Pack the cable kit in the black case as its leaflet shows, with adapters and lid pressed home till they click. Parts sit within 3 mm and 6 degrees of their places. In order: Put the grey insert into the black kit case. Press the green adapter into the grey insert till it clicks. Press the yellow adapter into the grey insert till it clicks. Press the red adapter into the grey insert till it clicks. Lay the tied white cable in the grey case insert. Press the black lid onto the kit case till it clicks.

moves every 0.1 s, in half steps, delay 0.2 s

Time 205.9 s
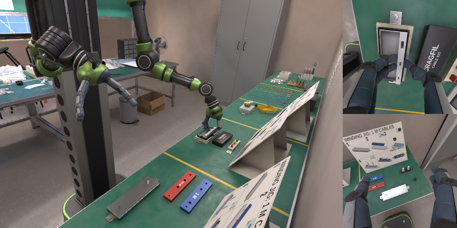C525 R459556375546565439420500439126t500425646i512574647m488574647e371548464 L560638494496600503579505439013t500516645i512487646m488487646e470551524

Lm500497500
Li500497500
hold
hold
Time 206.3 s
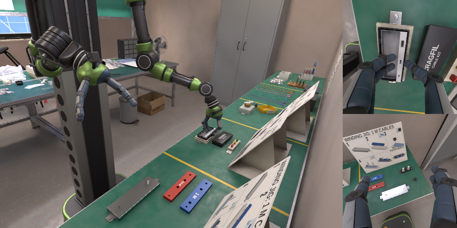C525 R459556375547565439420500439126t500425646i512574647m488574647e371548464 L560638494496600503579505439019t500518645i512482646m488483646e470551524

L497472500t500501500
L500444500t500498500i500503500m500502500
L510412495499504501500t500494498i500505498m500505498
L522394491499510501500t500498500i500503500m500502500
L542384482499518501500t500494498i500505498m500506498
